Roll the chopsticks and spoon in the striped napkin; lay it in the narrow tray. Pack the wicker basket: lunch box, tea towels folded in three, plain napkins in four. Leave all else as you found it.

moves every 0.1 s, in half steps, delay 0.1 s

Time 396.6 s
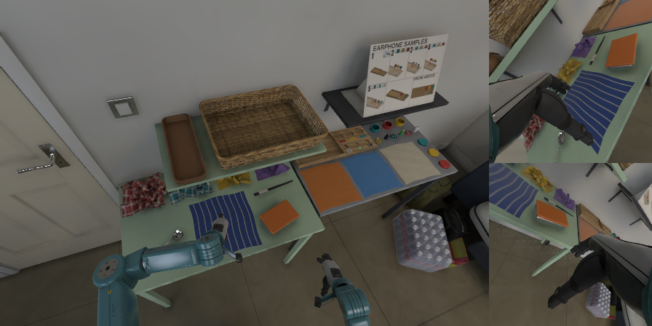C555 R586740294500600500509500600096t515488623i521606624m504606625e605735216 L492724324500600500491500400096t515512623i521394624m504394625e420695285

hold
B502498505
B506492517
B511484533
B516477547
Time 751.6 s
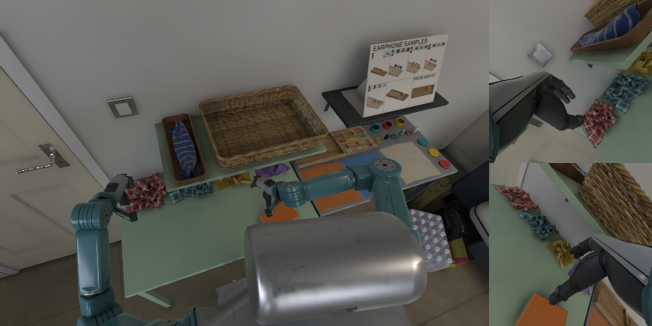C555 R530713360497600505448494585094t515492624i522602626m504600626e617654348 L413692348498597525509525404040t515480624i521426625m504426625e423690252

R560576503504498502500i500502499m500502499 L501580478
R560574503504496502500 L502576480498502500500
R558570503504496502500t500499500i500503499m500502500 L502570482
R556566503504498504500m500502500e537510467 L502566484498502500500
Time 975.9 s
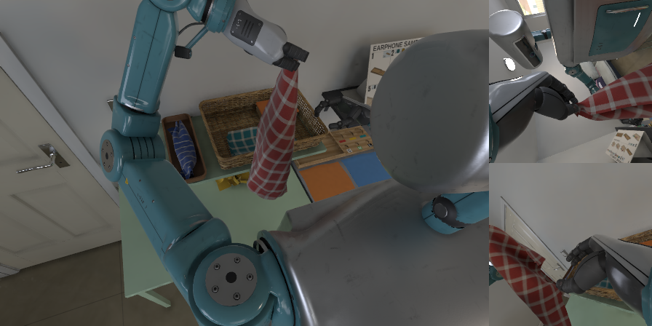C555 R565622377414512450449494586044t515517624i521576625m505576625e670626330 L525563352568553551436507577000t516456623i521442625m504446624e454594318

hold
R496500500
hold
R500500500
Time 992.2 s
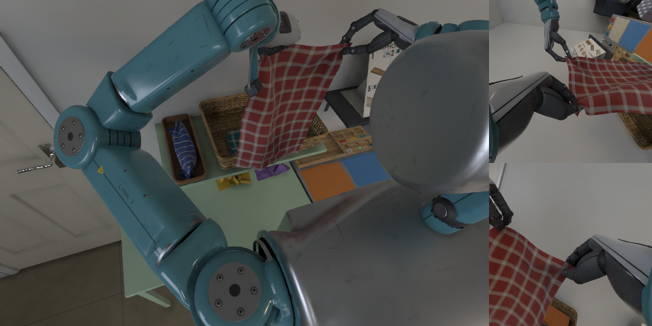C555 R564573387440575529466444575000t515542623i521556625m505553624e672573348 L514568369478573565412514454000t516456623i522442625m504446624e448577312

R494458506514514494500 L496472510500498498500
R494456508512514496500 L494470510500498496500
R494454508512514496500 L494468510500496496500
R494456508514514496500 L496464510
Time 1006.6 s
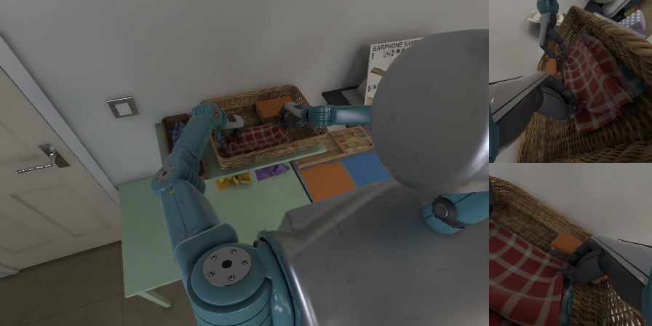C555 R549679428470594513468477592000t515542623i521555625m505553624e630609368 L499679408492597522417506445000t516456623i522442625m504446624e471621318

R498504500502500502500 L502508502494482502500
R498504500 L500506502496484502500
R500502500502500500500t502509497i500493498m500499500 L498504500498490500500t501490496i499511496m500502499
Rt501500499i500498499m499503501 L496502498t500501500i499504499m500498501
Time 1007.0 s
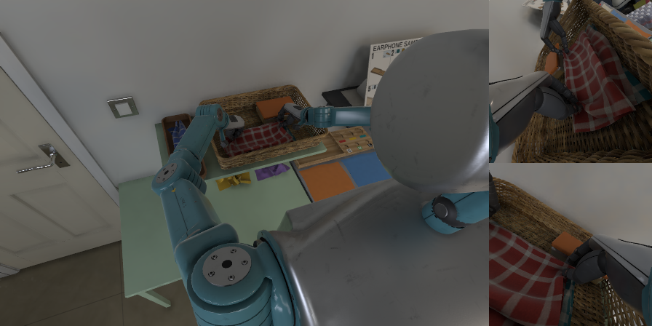C555 R549680428469594514468476592000t515542623i521555625m505553624e630610368 L499681408489598517424503435000t516456623i522442625m504446624e471621318

R500500500t500495501i500502500m499505501 L494502498t499508501i499500500m500496501
Rt500494501i500503500m500505501 L494500498t499509502i500499500m500496501
Rt500492501i500505501m500507501 L496500498t500511501i500495500m500494500
R500500500t500495500m500507501 L496500498t500505501i500497500m500497500
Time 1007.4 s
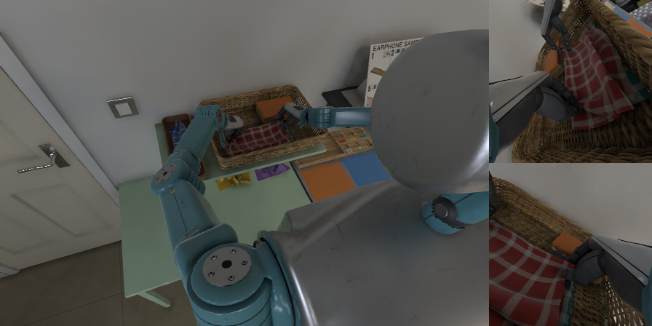C555 R549680428470594515468476592003t515538624i521557625m504556624e630611368 L498681408489598516425503434004t515462624i521443625m504443625e470621317

R500500500t500496500i500503500m500508501 L494502498t500505500i500496500m500496500
Ri500502500m500507501 L494500498t500502500
R500500500t500497500i500503500m500507501 Lt500504500i500496500m500496500
Ri500503500m500506501 L496500500t500502500i500498500m500498500
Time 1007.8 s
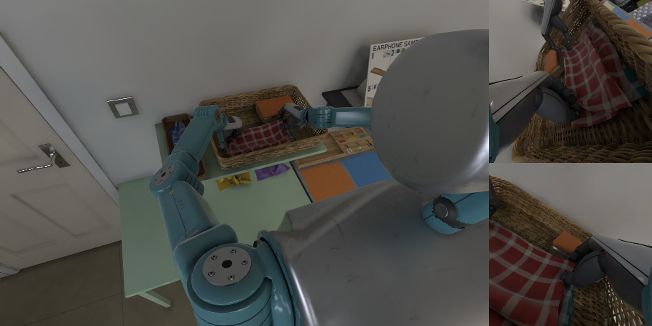C555 R549680428470594515468475592014t515532624i521561625m504563625e630611368 L497681407489598517425503434016t515469624i521438625m504438625e470622317

R500500500t500497500i500504500m500506500 L494500498t500504500i500496500m500496500
Rm500505500 L494500498
Rm500503500 Lt500503500
hold
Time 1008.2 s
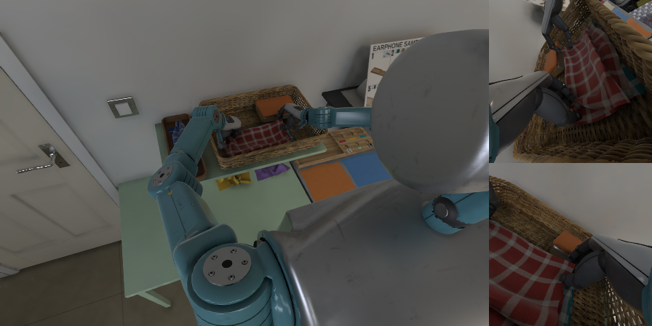C555 R549680428470594515468476592022t515529624i521565625m504568625e630611368 L496681407489598517425503434023t515472624i521434625m504434625e469622316

Rm500501501
R500500500m500500501 L500500500
Rm500499501
R500500500
R502500500m500497499 Li500499500m500499500
R508500502 L502496500
R514500504502502498500 L502490500
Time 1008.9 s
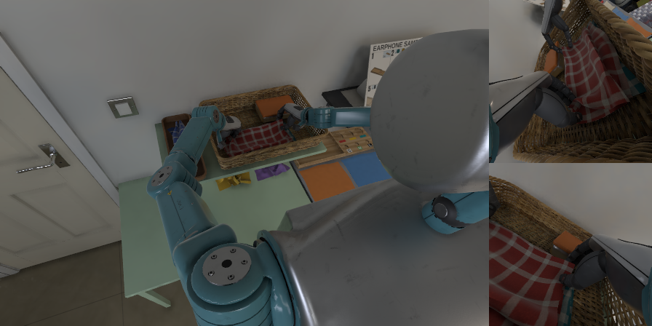C555 R549680428470594515468476592022t515529624i521565625m504567626e630610368 L496681407489598517425503434026t515474624i521433625m504433625e469622316

R520498506502502496500 L502484500
R524498507502502496500 L502482500
R528498509504500496500 L502478500
R526498507504500496500 L502476502t500501500
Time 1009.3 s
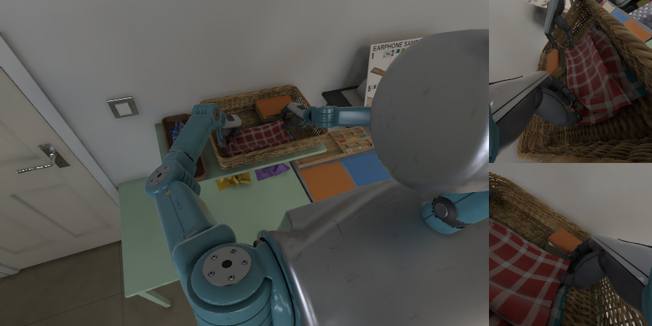C555 R553680429472595516469475592021t515529624i521565625m504566625e633610368 L496678407489598517425503434027t515474624i521432625m504432625e468621316

R522498505502502496500 L502476502
R516496504502502496500t501499500 L502474500i500499500m500499500
R512484498502500496500 L500468498
R508468494502500496500t500498500i500501500m500501500e516474504 L502462496
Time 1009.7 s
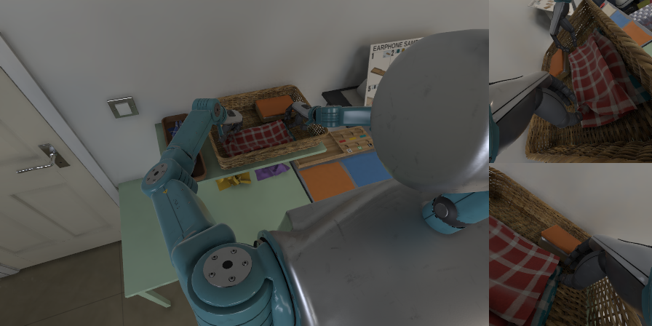C555 R558679431475595518469474591022t515529624i521565625m504566625e636609367 L497673407489598517425503434028t515474624i521432625m504432625e466619316

R508450488t500499500e520462506 L502458492
R508436484500502498500t500499500 L502456490
R508430482 L502454490e478478499
R508430482500500496500t500499500i500501500m500501500 L502456490t501501500
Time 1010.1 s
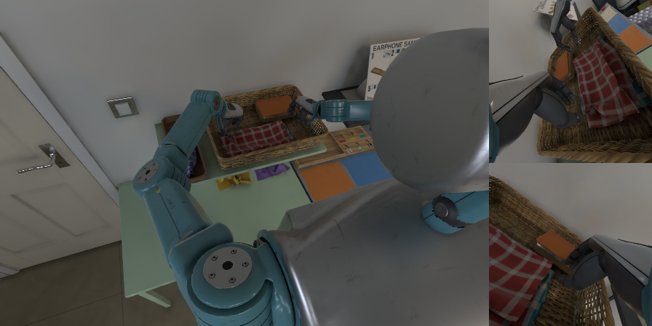C555 R560669428477595519469474591024t515527624i521566625m504567625e640602368 L497664406489598517425503434028t515475624i521431625m504431625e463616316

R506442484 L502466492
R504456490 L502476494
R502478496 L500488496
R500494498500500500500
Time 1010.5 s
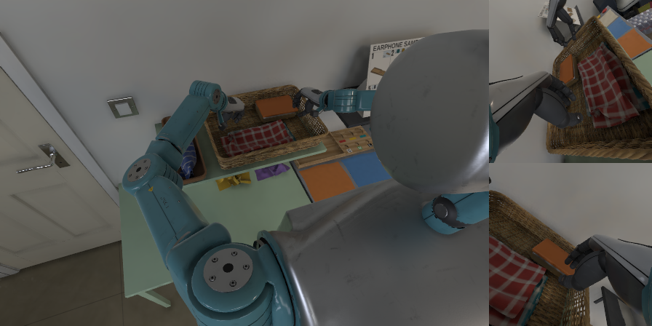C555 R561657425478596520468474591026t515527624i521567625m504567625e645596367 L498657404489598517425503434029t515475624i521431625m504431625e459613315

R500500500
L500500502
R502498498t500499500i500501500m500501500 L502500500t500501500i500499500m500499500
R506496488498496498500 L506496488
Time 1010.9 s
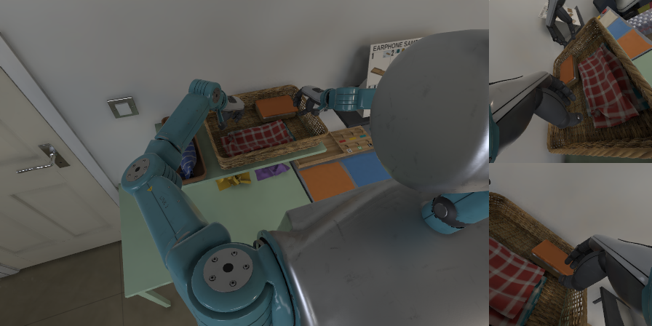C555 R561656425478596520468474591026t515526624i521567625m504568625e645595367 L497656404489598516425503434029t515475624i521431625m504431625e459613315

R513494478498492498500t500498500i500501500m500501500 L509494474498502500500i500499500m500499500
R521490465498490496500i500501500e528480489 L513492462498502498500i500499500
R525488457496488494500i500501500m500501500 L517492454496502496500t500501500i500499500m500499500
R529486451494486494500i500501500 L521490447496504496500
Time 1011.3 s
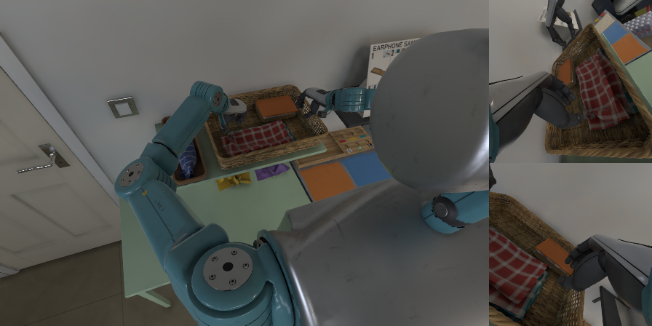C555 R565654419480596517463476590029t515525624i521569626m504569625e649593366 L500655398490598516424503435031t515476624i521430625m504430625e456614312

R531486447494484494500t500498500i500502500m500502500 L523488445496504496500i500499500m500499500
R533486445494482492500 L523488441496504496500t500501500
R535486443494480492500m500502500 L523488439496504496500t500501500i500499500m500499500
R533486443496480492500i500501500 L525488439496504496500
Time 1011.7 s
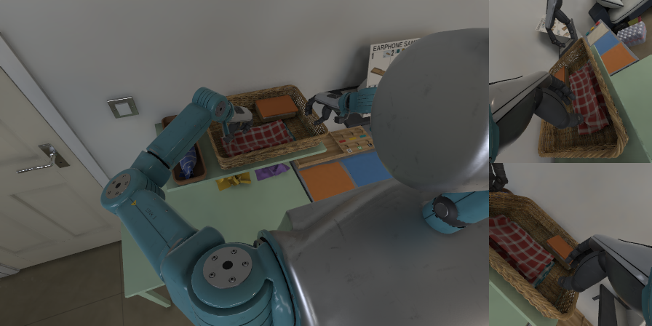C555 R571651408483598511451482585032t515523624i521570626m504570625e658589361 L505652386493599514422503437033t515477624i521429625m504429625e451615307

R531488445496478492500t500498500i500501500m500501500 L525490441494504496500t500501500i500499500m500499500
R529490449496478492500i500501500m500501500 L523492447494504496500
R527492455496476492500i500502500m500502500e531482473 L521496451496504496500t500501500i500499500m500499500
R523500459496474492500m500501500e525484477 L521500455496504496500t500501500
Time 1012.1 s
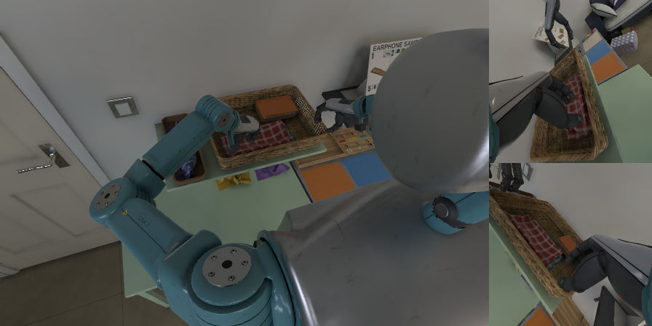C555 R578649396487599507437487576035t515522624i521572626m504572625e667586354 L510650374496599511421504439035t515478624i521428625m504428625e447616301

R519506464498472492500t501498500i500502500m500502500e520490482 L519506462494504496500t500501500i500499500m500499500
R519516468498470492500m500501500 L519514468494504496500t500501500
R517522472498468494500t500498500i500501500m500502500 L519522470494504496500t500501500
R515526476498466494500m500501500 L517526472494504496500
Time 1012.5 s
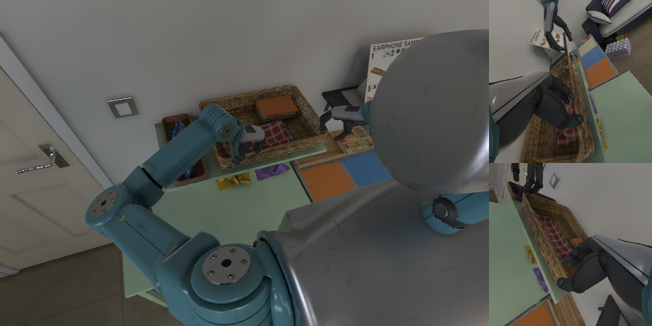C555 R583651388492600503421492561039t515520624i521574626m504574625e671584350 L514652365499600507419504441037t515479624i521427625m504427625e446618298

R513530476500464494500t500498500i500502500m500501500 L517530474t500501500i500499500m500499500
R511532478502466494500m500501500 L515534478496504496500
R512532480502468496500t500498500i500502500m500502500 L516532480496504496500t500502500
R510528484500472496500 L514528484496502498500
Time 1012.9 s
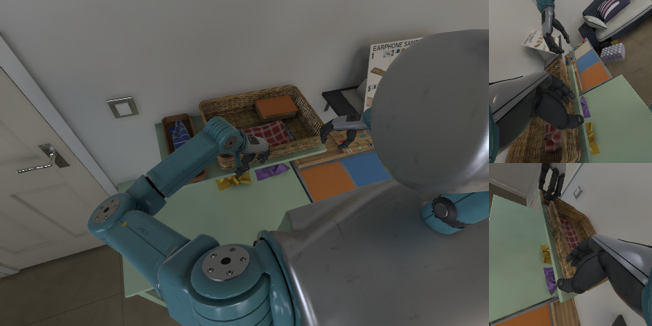C555 R585657383495600501408495540042t515518624i521576626m504575625e672584348 L518659360502600504418504443038t515480624i521426625m504426625e446621296

R508522488500478496500 L512520488496502498500
R504512494500488498500 L506512492
hold
hold
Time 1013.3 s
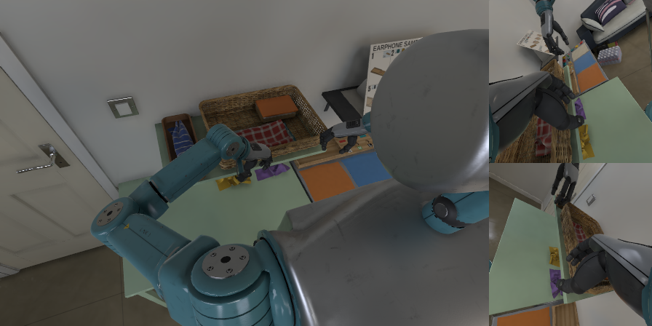C555 R587661381496600501404496528044t515517624i521576626m504577625e672584349 L520662357503600502417503444040t515481624i521426625m504426625e447623294

hold
R500502500 L500502502
R500506500 L500506502
R500514500e502520498 L500514500e498512500
R500522500e504536496 L500520500e498524500
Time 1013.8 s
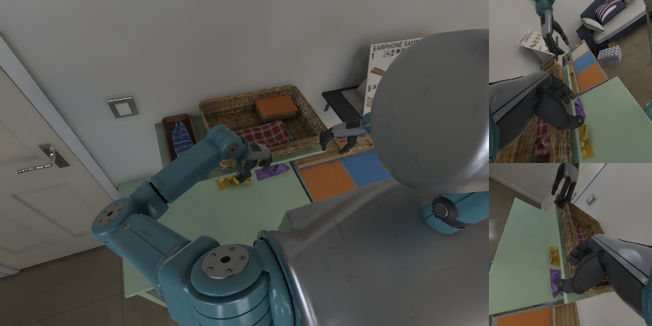C555 R587662381496600501404496528044t515517624i521576626m504577625e672585349 L520663357503600502417503444040t515481624i521426625m504426625e447624294

R500528500e506544494 L500528500e500534500
R500532500e504546496 L500532500e502538500
R500540500e504550496 L500540500e502544500
R500546500e502552498 L500546500e502548500
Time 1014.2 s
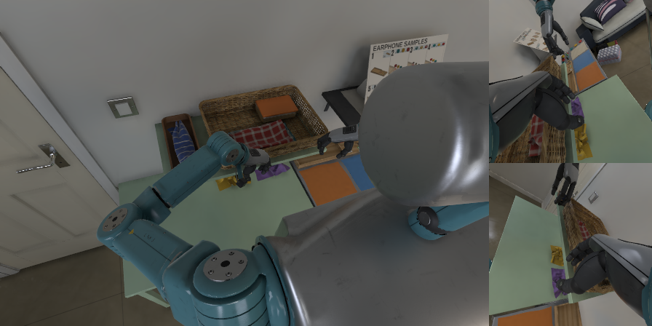C555 R587668381497600501404496528044t515517624i521576626m504577625e673593348 L520670357503600502417503444040t515481624i521426625m504426625e447630294

R500552500e500556500 L500554500e502550498
R500550500e500554500 L500550500e502548498
R500544500e502548500 L500542500e500544500
R500542500e502546500 L500542500e500544502
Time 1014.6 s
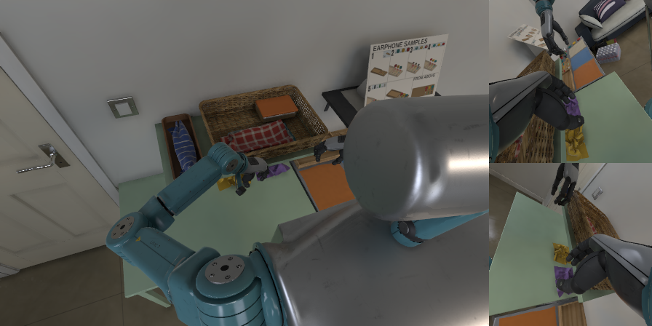C555 R587679381497600501404496528044t515517624i521576626m504577625e673605348 L520680357503600502417503444040t515481624i521426625m504426625e448640294

R500542500e502548500 L500544500e500546502
R500544500e502550498 L500542500e500546502
R500544500e502548500 L500542500e500546502
R502544500e502548500 L500544500e500546502
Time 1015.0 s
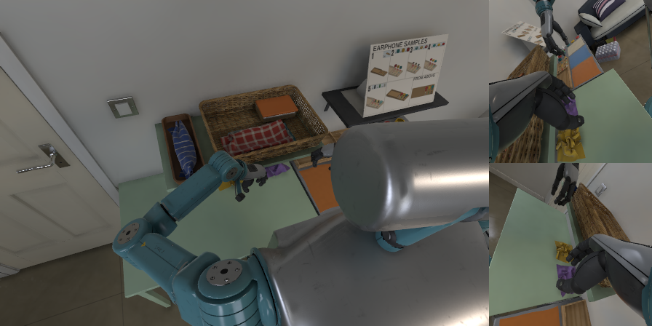C555 R587688381497600501404496528044t515517624i521576626m504577625e673615348 L520689357503600502417504444040t515481624i521426625m504426625e447650294

R500540502e502548500 L500542500e498546502
R500544500e502550500 L500544500e498546502
R500546500e500550502 L500546500e500548502
R500544500e500548502 L500544500e500546502
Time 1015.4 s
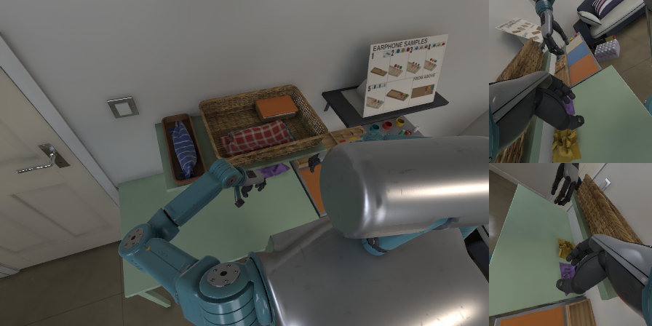C555 R587698381496600501404496528044t515517624i521576626m504577625e674625348 L520699357503600502417503444040t515481624i521426625m504426625e447660294

R500540500e500544502 L500540500e498544502
R500540500e502544502 L500540500e498544504
R500544500e500548502 L500544500e498548504
R500548500e500550502 L500548500e498550502
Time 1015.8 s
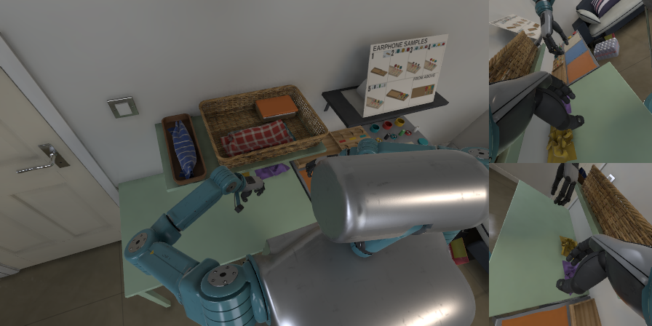C555 R587707381496600501404496528044t515517624i521576626m504577625e674635348 L520708357503600502417503444040t515481624i521426625m504426625e447670295

R500544500e502548502 L500544500e498548504
R500544500e502548502 L500544500e498548504
R500544498e502548502 L500542500e498548504
R500544500e500548502 L500544500e498548504
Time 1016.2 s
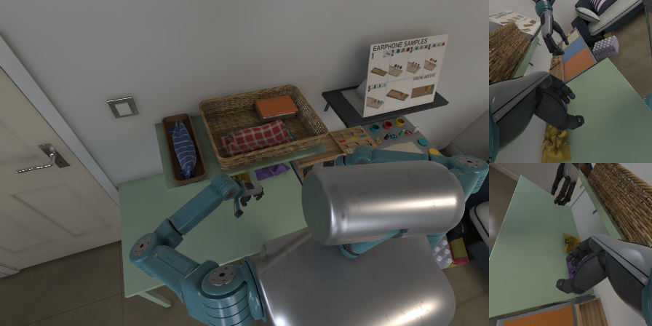C555 R587717381496600501404496528044t515517624i521576626m504577625e674645348 L520718357503600502417504444040t515481624i521426625m504426625e446680296

R500544500e500548502 L500546500e498548504
R500546500e500548504 L500546500e498548504
R500542500e500544504 L500542500e496546504
R500540500e502544502 L500540500e496546506
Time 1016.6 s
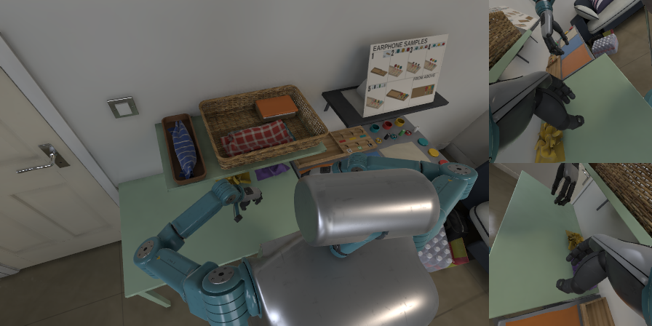C555 R587726381496600501404496528044t515517624i521576626m504577625e675655348 L520727357503600502417503444040t515481624i521426625m504426625e446691296

R500542500e500546504 L500544500e498548506
R500544500e500546504 L500544500e498548506
R500544500e500544504 L500544500e498548504
R500544500e500544504 L500542500e498546506
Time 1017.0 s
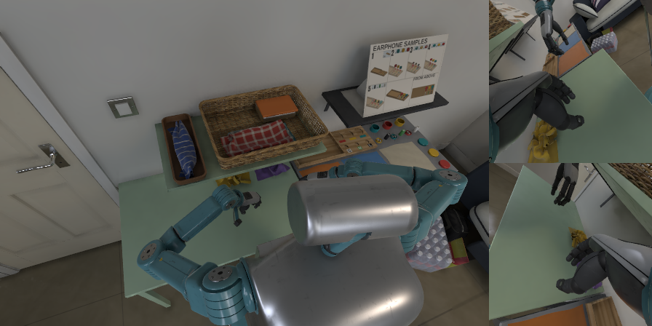C555 R587735381496600501404496528044t515517624i521576626m504577625e675665349 L520736357503600502417503444040t515481624i521426625m504426625e445701297

R500542500e500542504 L500542500e496546506
R502540500e502542504 L500540500e496548506
R500542500e502544504 L500542500e498550506
R500544500e500546504 L500542500e498550506
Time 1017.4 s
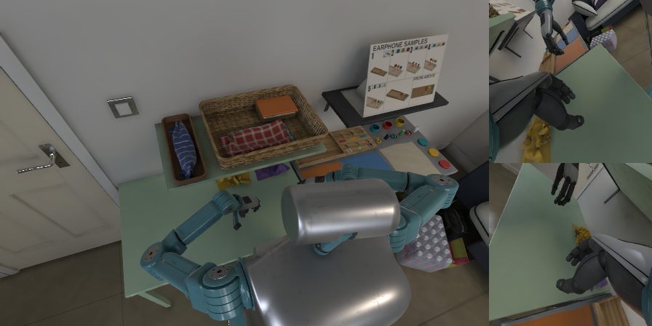C555 R587744381496600501404496528044t515517624i521576626m504577625e675674349 L520745357503600502417503444040t515481624i521426625m504426625e444711298

R500540500e502542504 L500540500e496546508
R500532500e502538502 L500532500e494544510
R500524500e502530502 L500524500e496538510
R500518498e502522502 L500518500e498526506
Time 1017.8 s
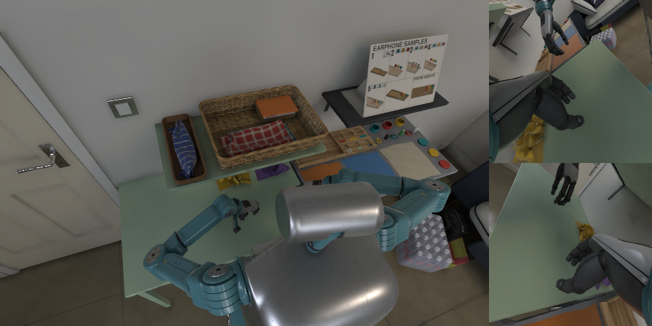C555 R587752381496600501404496528044t515517624i521576626m504577625e676683350 L520753357503600502417503444040t515481624i521426625m504426625e443721300

Re500512500 L500510500e500514502
hold
R500502500
hold
